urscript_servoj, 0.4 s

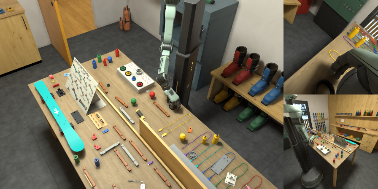R joints -114 11 76 32 -67 -62, -231 419 852, 0 0 -100, -98 19 0, 76, tips 19 9 149, 30 103 150, 8 104 150, -13 48 79. Torso joints 812. Base. Camera -771 1651 2298, 40 -58 -71, -82 -57 0
servoj([-1.9929, 0.1953, 1.3287, 0.5611, -1.1754, -1.0803])
rq_move(87)
set_thumb([0.019, 0.009, 0.149])
set_index([0.030, 0.103, 0.150])
set_middle([0.008, 0.104, 0.150])
set_ring([-0.013, 0.048, 0.079])
set_torso([0.812])
set_base([0.000, 0.000, 0.0000])

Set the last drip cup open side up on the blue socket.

servoj([-1.9915, 0.2016, 1.2833, 0.5713, -1.1429, -1.1042])
rq_move(86)
set_thumb([0.020, 0.008, 0.149])
set_base([0.000, 0.000, 0.0001])
